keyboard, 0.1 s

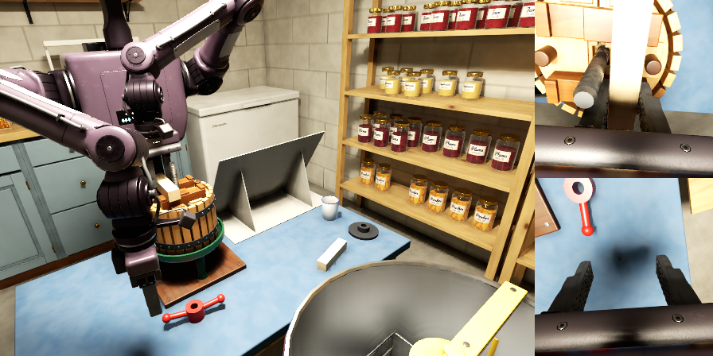R -235 432 446, 0 100 1, 42 1 -91, 64. L -279 320 714, 0 100 0, -81 0 -58, 27. Base. Camera 584, -2 41 91, 100 5 0

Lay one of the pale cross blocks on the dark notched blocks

L> z15
